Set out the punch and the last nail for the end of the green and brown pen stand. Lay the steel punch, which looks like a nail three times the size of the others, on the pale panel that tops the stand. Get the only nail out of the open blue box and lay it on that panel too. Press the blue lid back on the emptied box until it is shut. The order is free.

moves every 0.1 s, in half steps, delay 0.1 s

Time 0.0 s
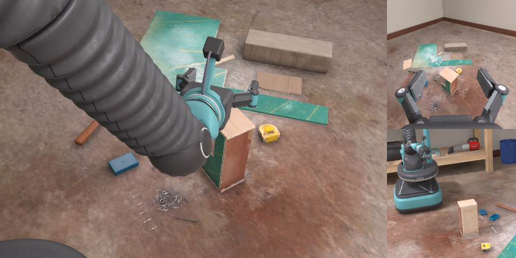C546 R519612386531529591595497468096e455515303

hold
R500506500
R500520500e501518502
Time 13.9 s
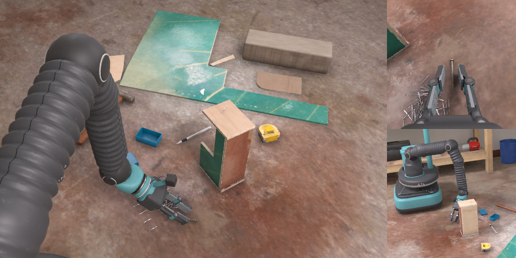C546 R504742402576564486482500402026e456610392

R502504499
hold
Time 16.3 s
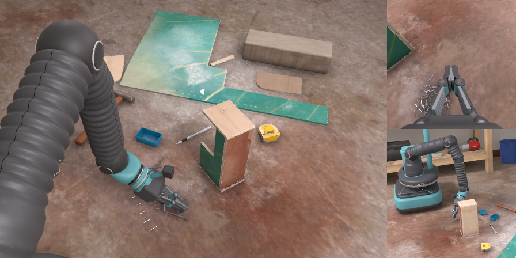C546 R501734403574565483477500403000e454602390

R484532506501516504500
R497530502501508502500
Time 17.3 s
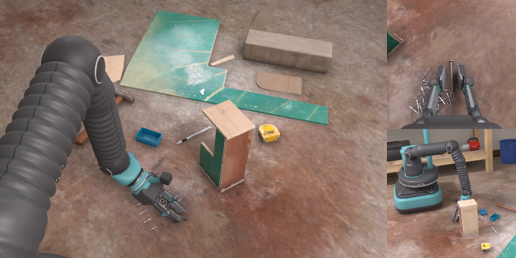C546 R499743404571566476467500405024e454611393

hold
hold
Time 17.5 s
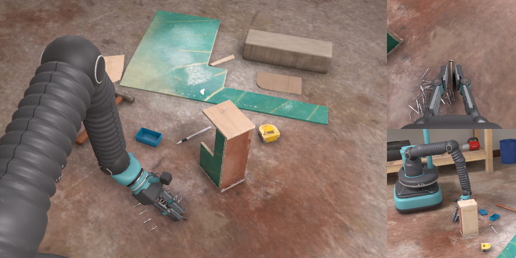C546 R499743404570567476468500405006e454611393

hold
R500498500
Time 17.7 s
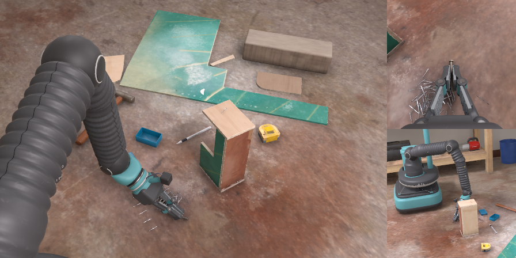C546 R499743404570567476468500405004e454611392

R500478500
R500456500
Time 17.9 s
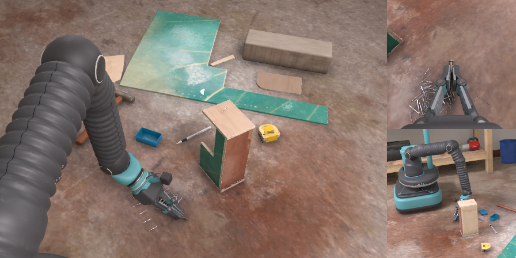C546 R499743404570567476468500405004e454611392

R500446500
R500452500
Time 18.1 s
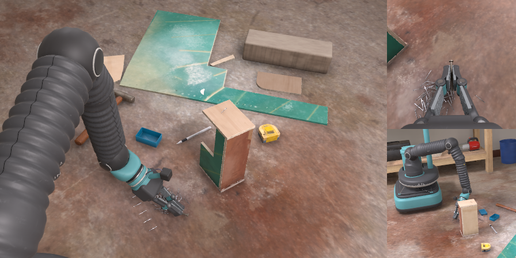C546 R499737404570567477468501405004e454606392

R500470500
R500488500
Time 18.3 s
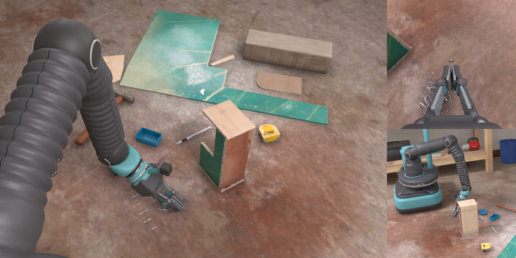C546 R499732404570567477468500405004e454601390

hold
hold
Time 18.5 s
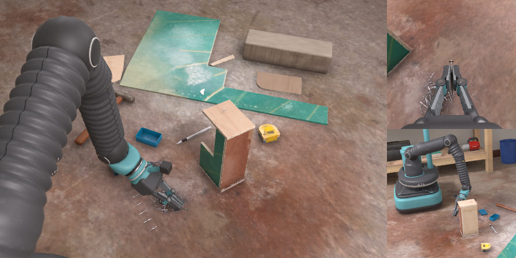C546 R499732403570567476468500405004e453600390

R503482505
R509462511
